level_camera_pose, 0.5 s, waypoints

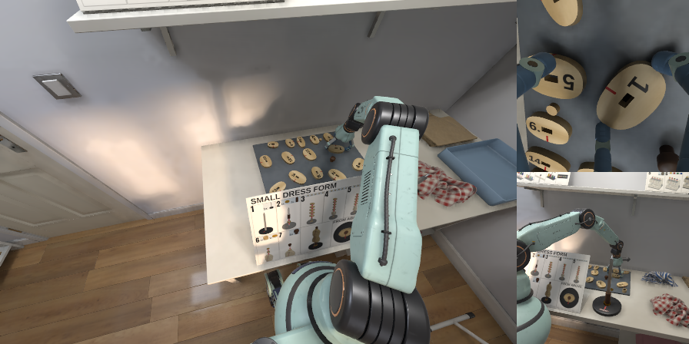R 430 691 669, 3 96 28, -9 28 -96, 99, tips 0 -56 147, 50 29 147, -50 29 147. Base. Camera 725, 0 82 57, 100 0 0
R607673417503596528491528404099t500500500i500500500m500500500 B500500500

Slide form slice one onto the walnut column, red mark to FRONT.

R607673417503596528491528404081t500502500i491495500m508495500
